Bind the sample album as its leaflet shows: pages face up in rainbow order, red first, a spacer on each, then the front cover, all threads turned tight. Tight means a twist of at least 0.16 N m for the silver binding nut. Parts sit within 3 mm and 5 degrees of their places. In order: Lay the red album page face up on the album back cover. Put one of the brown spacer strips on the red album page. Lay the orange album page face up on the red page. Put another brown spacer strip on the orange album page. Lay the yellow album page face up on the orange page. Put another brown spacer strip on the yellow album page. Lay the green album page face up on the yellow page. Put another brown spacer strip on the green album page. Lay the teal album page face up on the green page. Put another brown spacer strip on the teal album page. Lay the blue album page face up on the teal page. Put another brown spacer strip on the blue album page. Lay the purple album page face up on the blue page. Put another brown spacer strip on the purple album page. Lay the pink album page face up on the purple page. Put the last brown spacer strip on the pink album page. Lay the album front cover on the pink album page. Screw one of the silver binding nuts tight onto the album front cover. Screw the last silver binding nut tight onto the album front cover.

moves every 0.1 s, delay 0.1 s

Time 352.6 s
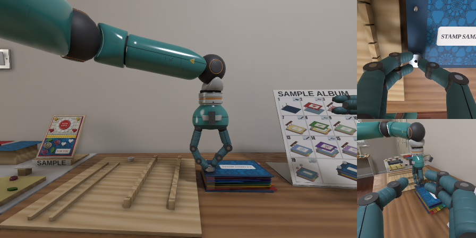C505 R581501332408500539539500592025t500478645i512521647m488521646e593503247 L520538359500600500596500471006t500510643i512487645m488487645e449467338 E536504

L500506499500555500500e499501500
L500506499500556499500e498503500
L500506498500556499500e497504500
L499506498500555500500e499503500
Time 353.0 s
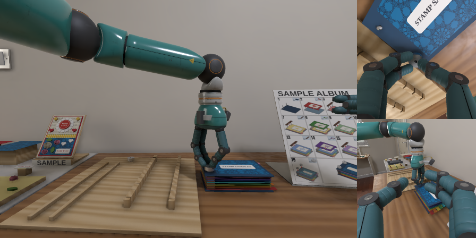C505 R581500332408500539539500592025t500478645i512521647m488521646e593503247 L520538359500600500553500415006t500510643i512487645m488487645e449467338 E536504

L499506499500555500500
L499506499500555500500
L499506499500555500500
L499506499500555500500
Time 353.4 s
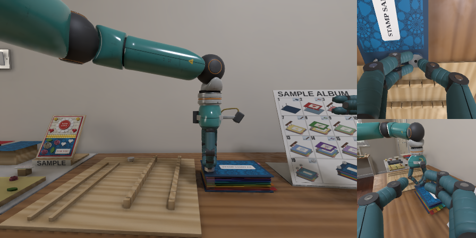C505 R581501332408500539539500592025t500478645i512521647m488521646e593503247 L520538359500600500474500403006t500510643i512487646m488487645e448468338 E536504

L499506500500554500500
L499506500500546500500
L499506500500536501500e501500500
L499506500500521501500
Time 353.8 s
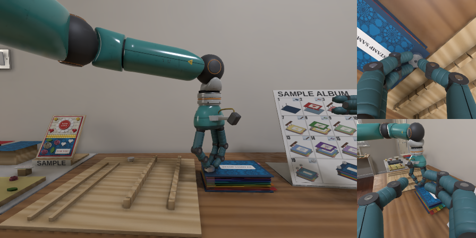C505 R581501332408500539539500592025t500478645i512521647m488521646e593503248 L520538359501600500417500445006t500510643i512487646m488487645e447469338 E536504

hold
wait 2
L499503499t500479488i500519491
L499500499t500487493i500513494m500512495
Lt500502500i500499499m500499499
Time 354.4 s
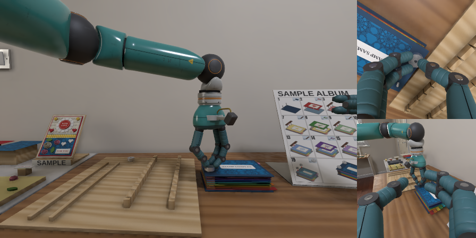C505 R581501332408500539539500592025t500478645i512521647m488521646e593503247 L520538359500600500411500455006t500510643i512486646m488487645e448468338 E536504

L499499500500499500500t500514503i500490501m500489501
L499498500500492500500t500516503i500488501m500487501
L500497500500483500500t500516503
L501497500500472500500t500506501i500496501m500496501
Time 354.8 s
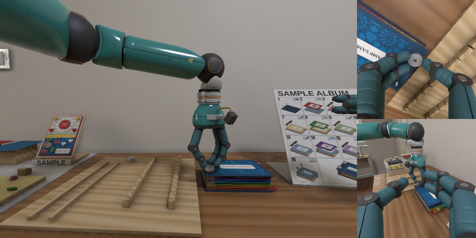C505 R581501332408500539539500592025t500478645i512521647m488521646e593503247 L519537359500600500413500451024t500521645i512480646m488480646e447468338 E536504

L501498500499461500500t500501500i500499500
L501499500499452500500
L501500499500445500500
L501501499500443500500e502496500
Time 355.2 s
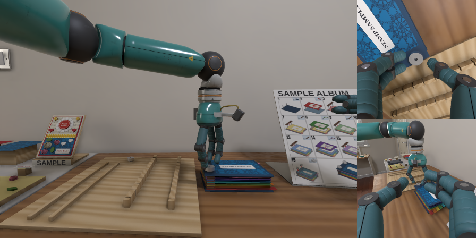C505 R581501332408500539539500592025t500478645i512521647m488521646e593503247 L519536359500600499452499412034t500526646i512475647m488475647e448468338 E536504

L501501500500443500500
L501500501500442500500
L501500500499442500500
L501500500499443500500
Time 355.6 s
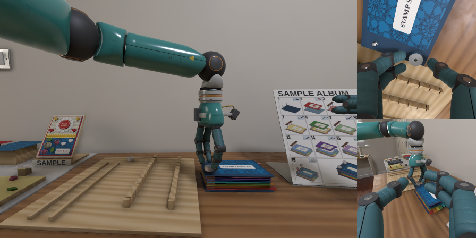C505 R581501332408500539539500592025t500478645i512521647m488521646e593503247 L520536359500600500546500411033t500526646i512476646m488476647e448467338 E536504

L501500501500443500500e502497500
L501500501500442500500
L500500501499442500500
L500500501499443500500
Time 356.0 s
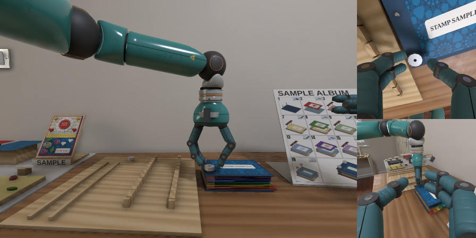C505 R581501332408500539539500592025t500478645i512521647m488521646e593503247 L520536359500600500595500468033t500526646i512476646m488476647e449466338 E536504

L500500501500443500500e500494499
L500500500500442500500
L500500500499442500500
L499502501499442501500
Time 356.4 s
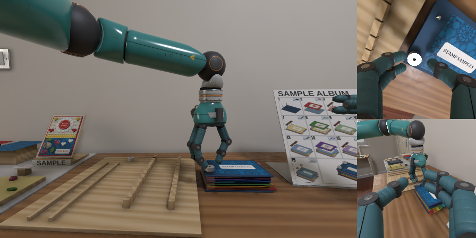C505 R581501332408500539539500592025t500478645i512521647m488521646e593503247 L520536359501600500580500561033t500526646i512476646m488476647e449464338 E536504

L499500501499443501500
L499500500500443500500
L499500500500442500500e498494499
L499500500499442500500
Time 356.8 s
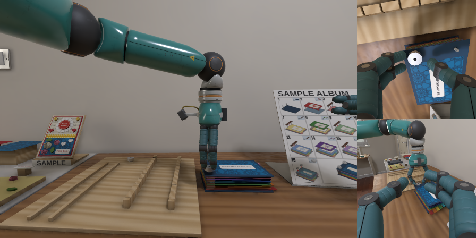C505 R581501332408500539539500592025t500478645i512521647m488521646e593503247 L520537359500600500516500599033t500526646i512476646m488476647e449464338 E536504

L499499500499443500500
L499500500499443500500
L499500499500444500500
L499502499500448500500
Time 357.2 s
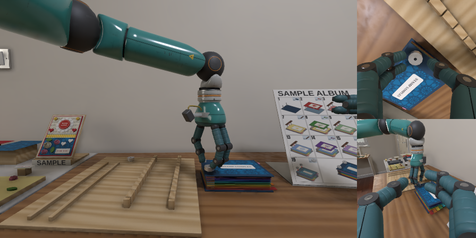C505 R581501332408500539539500592025t500478645i512521647m488521646e593503247 L519536359500600500435500576033t500526646i512476646m488476647e449462338 E536504

L500503500499455500500e503497500
L500505500499466500500
L501505499500477500500
L500504499500488500500
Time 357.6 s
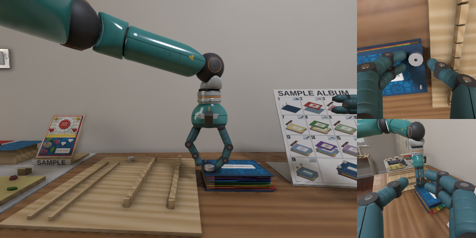C505 R581501332408500539539500592025t500478645i512521647m488521646e593503247 L519537359500600500402500519033t500526646i512476646m488476647e449461338 E536504

hold
hold
hold
L499500501t500495500i500505500m500505500
L498500501
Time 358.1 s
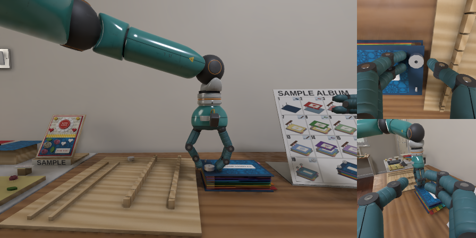C505 R581500332408500539539500592025t500478645i512521647m488521646e593503247 L519538359500600500400500509031t500525646i512476646m488476647e449462338 E536504

Lt500495500m500506500
L500500500500501500500t500495500i500505500m500506500
L500502500500508500500t500495500m500505500
L500503500500517500500t500495500i500505500m500506500
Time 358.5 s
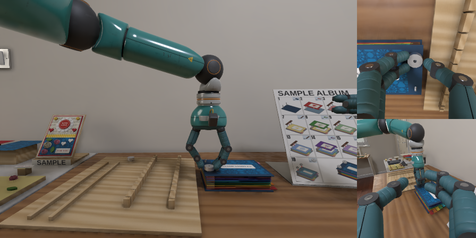C505 R581500332408500539539500592025t500478645i512521647m488521646e593503247 L519538359500600500401500511020t500519646i512481647m488483647e449462338 E536504

L500503500500533500500t500499500i500501500m500501500
L500502501501547500500t500489495i500509496m500509496
L500501501501553500500t500478489i500518492m500516492
L500500500501555500500t500472485i500523490m500522490
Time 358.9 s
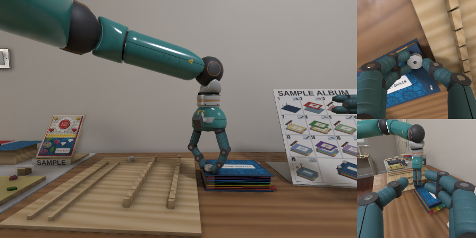C505 R581501332408500539539500592025t500478645i512521647m488521646e593503247 L519539359501600500421501562015t500516645i512483646m488485646e449463338 E536504

L501499500501554500500t500474486e501500500
L501499500501554500500t500474486
L501499500501555500500
L501499500500555500500
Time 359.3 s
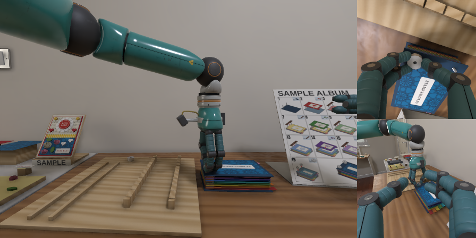C505 R581501332408500539539500592025t500478645i512521647m488521646e593503247 L519539359500600500492500600013t500515645i512484646m488486646e449464338 E536504

L501499500500554500500
L501499500501554500500e501500500
L501499500501555500500
L501499499501555499500
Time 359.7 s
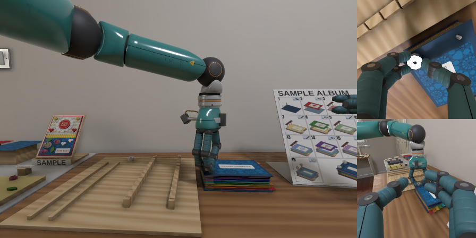C505 R581501332408500539539500592025t500478645i512521647m488521646e593503247 L520539359500600500567500574013t500515645i512484646m488486646e449466338 E536504

L501500499501554499500
L500499499501554500500
L500499499500555500500t500476488i500519492m500518492e501499500
L500499499500555500500t500474486i500521491m500520491
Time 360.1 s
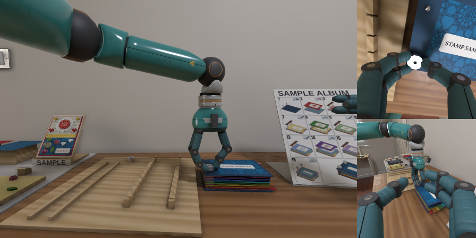C505 R581501332408500539539500592025t500478645i512521647m488521646e593503247 L520540359500600500600500501013t500515645i512484646m488486646e449467338 E536504

L500499499501555499500
L499500498501555500500
L499499499500555500500t500476488i500519492m500518492
L499499499500554500500t500474486i500521491m500520491
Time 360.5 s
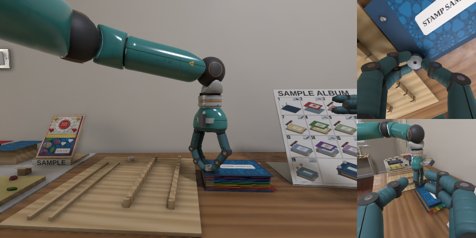C505 R581501332408500539539500592025t500478645i512521647m488521646e593503247 L520540359500600500568500427013t500515645i512484646m488486646e448467338 E536504

L499499500500554499500e499499500
L499499500500554499500t500476487i500520492m500518492
L499499500501554500500t500475487m500519492
L499500500501555500500t500474486i500522491m500520491
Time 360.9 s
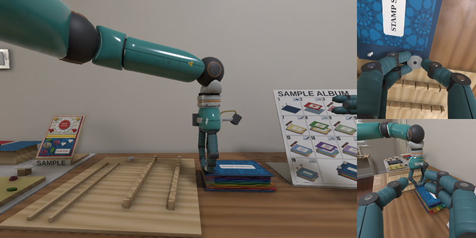C505 R581501332408500539539500592025t500478645i512521647m488521646e593503247 L519540358500600500483500401013t500515645i512484646m488486646e448468338 E536504

L500499500500555500500
L499499501500553500500
L499499501500545500500
L499499501500535500500t500476488i500520492m500519492e500497500
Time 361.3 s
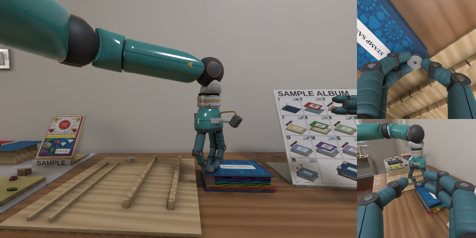C505 R581501332408500539539500592025t500478645i512521647m488521646e593503247 L519540359500600500424500435013t500515645i512484646m488486646e447469338 E536504

L500500500500520500500t500482492i500515494m500514495
hold
hold
Lm500514494
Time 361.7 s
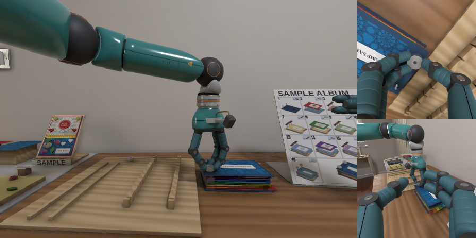C505 R581501332408500539539500592025t500478645i512521647m488521646e593503247 L519540359500600500410500456014t500516645i512484646m488486646e447469338 E536504

Lt500486494i500512496m500511496
Lt500495498i500504499m500504499
Lt500501500i500499500m500499500
Lt500502500i500498500m500498500
Lt500503500i500497500m500497500
Lt500503500i500496500m500496500
Lt500506500i500493500m500491500
Li500496500
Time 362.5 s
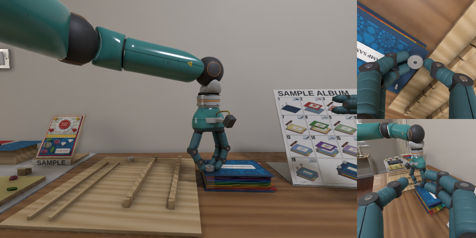C505 R581501332408500539539500592025t500478645i512521647m488521646e593503247 L519539359500600500411500455025t500521645i512478647m488480647e448469338 E536504

Lt500504500m500495500
Lm500499500
hold
L500499500
L500498500500499500500
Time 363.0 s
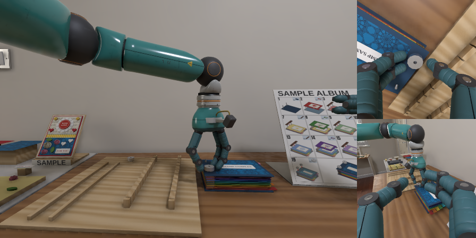C505 R581501332408500539539500592025t500478645i512521647m488521646e593503247 L519539359500600500410500455032t500525645i512476647m488475647e448469338 E536504

L500496499500492500500
L500494499500483500500
L500494499500471500500
L501495500500461500500
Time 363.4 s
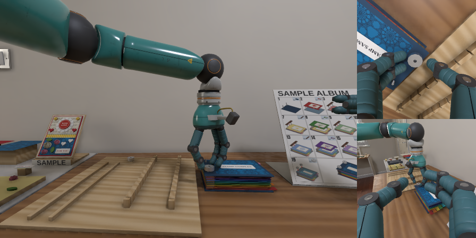C505 R581501332408500539539500592025t500478645i512521647m488521646e593503247 L519537359500600500420500440032t500525645i512476647m488475647e447468338 E536504

L501497500499452500500
L501499500499445500500
L501500500500442500500e502496500
L501500500500442500500
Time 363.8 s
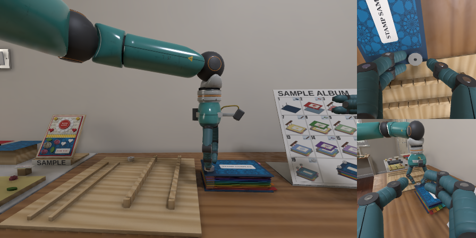C505 R581501332408500539539500592025t500478645i512521647m488521646e593503247 L520536358500600500483500401032t500525645i512476647m488475647e447467338 E536504

L501500500499442500500
L501500500499443500500
L501501500499443501500
L500500501499443501500e501495499
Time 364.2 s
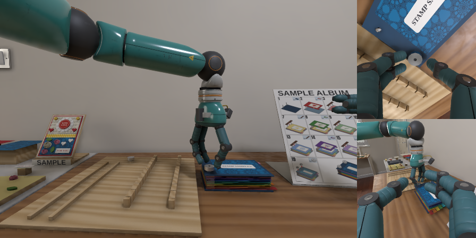C505 R581500332408500539539500592025t500478645i512521647m488521646e593503247 L520536359500600500564500423032t500525645i512476647m488475647e448466338 E536504

L500500501500442500500
L501500501500442500500
L500501501500442500500
L500500501499442500500
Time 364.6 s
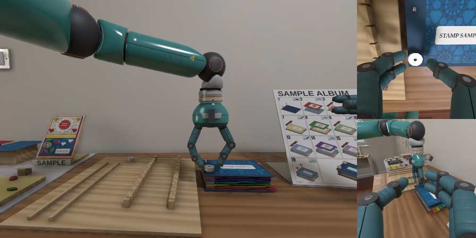C505 R581501332408500539539500592025t500478645i512521647m488521646e593503247 L520537359500600500600500501032t500525645i512476647m488475647e449465338 E536504

L500499501499443500500
L500500500500443500500e500494499
L499500500500443501500
L499500501499443500500
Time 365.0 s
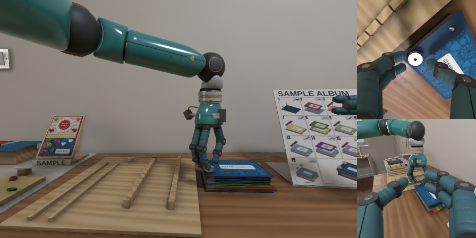C505 R581501332408500539539500592025t500478645i512521647m488521646e593503247 L520537359500600500564500577032t500525645i512476647m488475647e449464338 E536504

L499501500499442500500
L499500500499442500500
L499499500499442500500e501496500
L499499500500442500500
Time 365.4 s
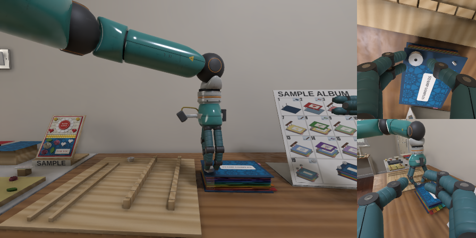C505 R581501332408500539539500592025t500478645i512521647m488521646e593503247 L519537359500600500483500598032t500525645i512476647m488475647e449464338 E536504

L499500500500442501500
L500500499499443500500
L500502499499449500500e500495499
L499503499500456500500
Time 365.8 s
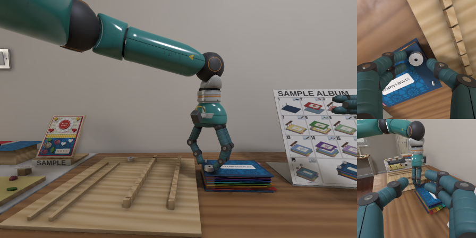C505 R581501332408500539539500592025t500478645i512521647m488521646e593503247 L519537359500600500410500544032t500525645i512476647m488475647e449461337 E536504

L500504499500466500500
L500505500499477500500
L500504500499488500500
L500502500500496500500
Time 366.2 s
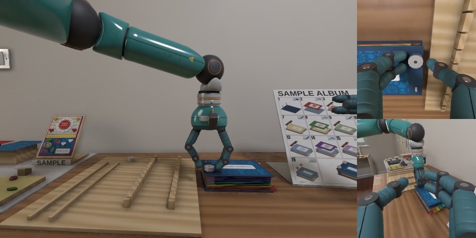C505 R581501332408500539539500592025t500478645i512521647m488521646e593503247 L519539359500600499400500508032t500525645i512476647m488475647e449461338 E536504

L500500500
hold
Lt500496500i500504500m500504500
L500500501t500495500i500505500m500505500
Li500505500m500505500
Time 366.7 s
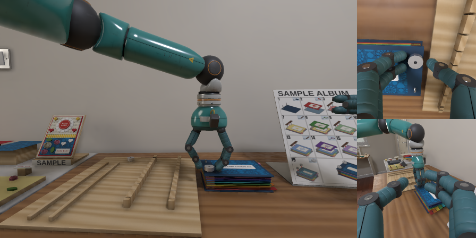C505 R581501332408500539539500592025t500478645i512521647m488521646e593503247 L519539359500600500400500508031t500525645i512477647m488476647e449461337 E536504

L500500501t500495500i500505500m500505500
L500500500500501500500t500495500i500505500m500505500
L500502500500508500500t500495500i500502500m500505500
L500503501500517500500t500501500i500500499m500505500
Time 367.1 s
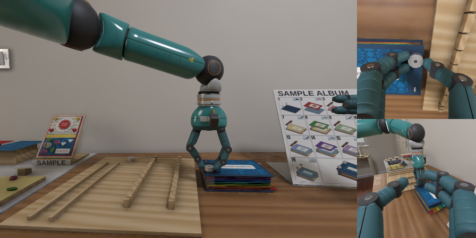C505 R581501332408500539539500592025t500478645i512521647m488521646e593503247 L519539359500600500400500510018t500518646i512482647m488483647e449462338 E536504

L500503501500533500500t500499499i500502499m500501499
L500502501501547500500t500488496i500511497m500508497
L500501500501553500500t500477489i500519493m500515493
L500500500501555500500t500477490i500519493m500516494
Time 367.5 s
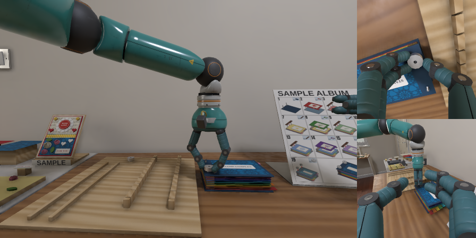C505 R581501332408500539539500592025t500478645i512521647m488521646e593503247 L519539360500600500415500552016t500517645i512483646m488485646e449463338 E536504

L500500500500555500500t500478489i500519492m500516493e501500500
L500500501500554500500t500477488i500520491m500517492
L501500501501554500500t500476487i500522491m500519492
L501500500501555500500t500474486i500523490m500520491
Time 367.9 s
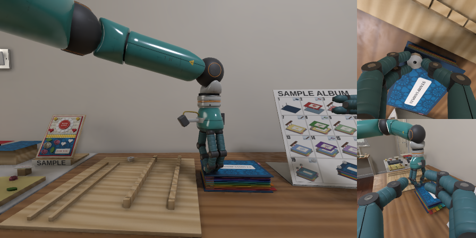C505 R581501332408500539539500592025t500478645i512521647m488521646e593503247 L519540360500600499490501599013t500515645i512483646m488486646e449464338 E536504

L501500500501555500500
L501500500501555499500
L501499500501555499500
L501499500501555500500e501499500
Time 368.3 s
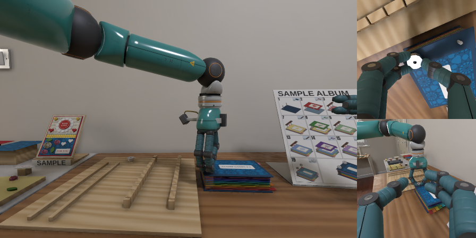C505 R581501332408500539539500592025t500478645i512521647m488521646e593503247 L520540360500600500567500574013t500515645i512483646m488486646e449466338 E536504

L501500499500554500500
L501499499500554500500
L500499499501555499500
L500500499501555499500
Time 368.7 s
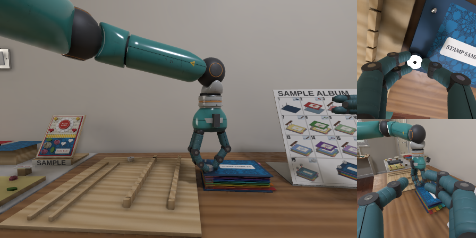C505 R581501332408500539539500592025t500478645i512521647m488521646e593503247 L520540359500600500600500502013t500515645i512483646m488486646e449467338 E536504

L500500499500555500500
L500499499500554500500e500499500
L500499499500554499500
L499499499501555499500
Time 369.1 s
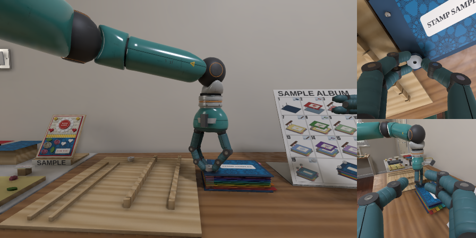C505 R581501332408500539539500592025t500478645i512521647m488521646e593503247 L520540359500600500576500435013t500515645i512484646m488486646e449467338 E536504

L499500500501555500500
L499500500500554500500
L499499500500555500500e499499500
L499499500500555500500
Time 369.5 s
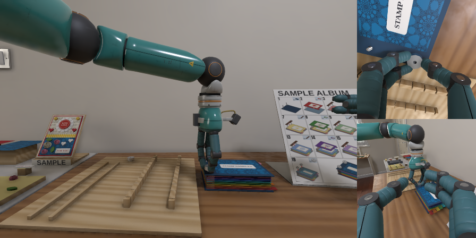C505 R581501332408500539539500592025t500478645i512521647m488521646e593503247 L520540359500600500504500400013t500515645i512484646m488486646e448468338 E536504

L499499500500554500500
L499500500500553500500
L499500500500546500500
L499499500500536500500
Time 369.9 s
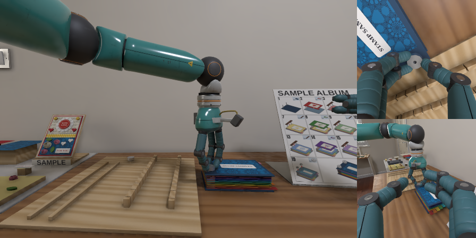C505 R581500332408500539539500592025t500478645i512521647m488521646e593503247 L519539359500600500424500435013t500515645i512483646m488486646e448469338 E536504

L500499500500520500500
hold
hold
hold
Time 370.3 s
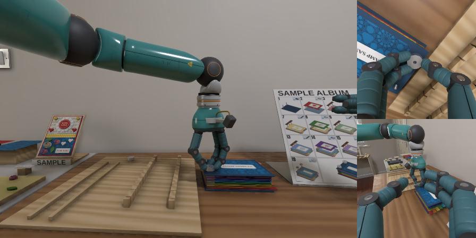C505 R581500332408500539539500592025t500478645i512521647m488521646e593503247 L519539359500600500410500456013t500515645i512484646m488486646e447469338 E536504

hold
L500499500
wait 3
Lt500486494i500512496m500510496
Lt500501500i500501500m500501500
L500499500t500501500i500499500m500499500
Lt500502500i500497500m500498500
L500499500t500503500i500497500m500496500
Lt500506500i500494500m500492500
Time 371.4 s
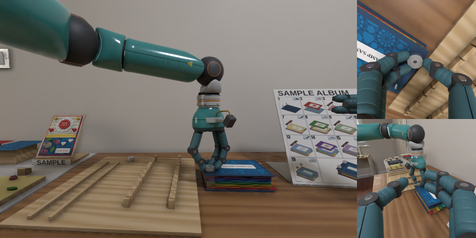C505 R581500332408500539539500592025t500478645i512521647m488521646e593503247 L519539359500600500411500455019t500519645i512481647m488484646e448469338 E536504

Lt500506500i500494500m500492500
Li500497500
hold
Lt500501500
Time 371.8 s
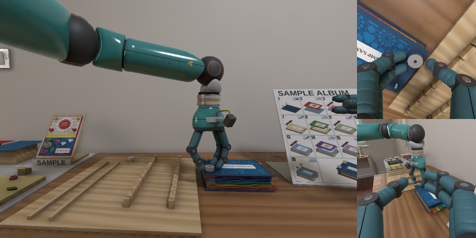C505 R581501332408500539539500592025t500478645i512521647m488521646e593503247 L519539359500600500411500455032t500525645i512476647m488476646e448469338 E536504

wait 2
L500498500500496500500
L500494500500489500500
L501492500500478500500e500492499
L501494499500467500500
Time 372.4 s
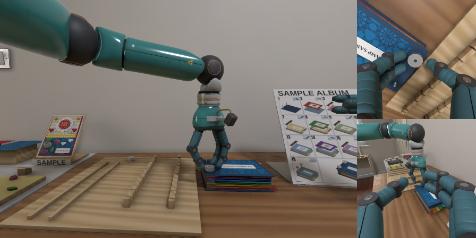C505 R581501332408500539539500592025t500478645i512521647m488521646e593503247 L519538359500600500414500449032t500525645i512476647m488475646e448469338 E536504

L501497499500458500500
L500500499499451500500
L501500500499447500500
L501500500499445500500
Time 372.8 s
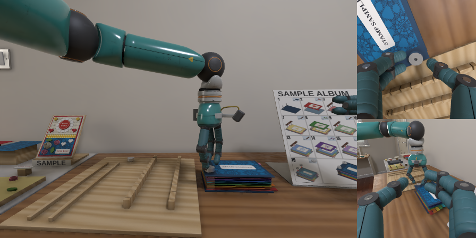C505 R581501332408500539539500592025t500478645i512521647m488521646e593503247 L520537359500600500459500409032t500525645i512476647m488475646e448467338 E536504

L501500500500445500500e502495500
L501500500500445500500
L501499500499445500500
L501499501499446500500
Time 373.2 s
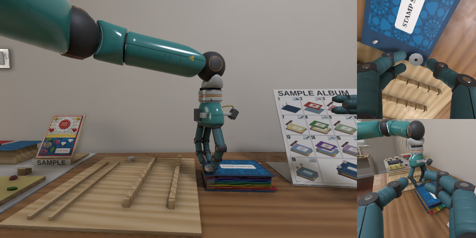C505 R581501332408500539539500592025t500478645i512521647m488521646e593503247 L520536359500600500539500408032t500525645i512476647m488475646e448466338 E536504

L501500501500446500500
L500500501500445500500
L500500501499445500500e501494499
L500500501499445500500
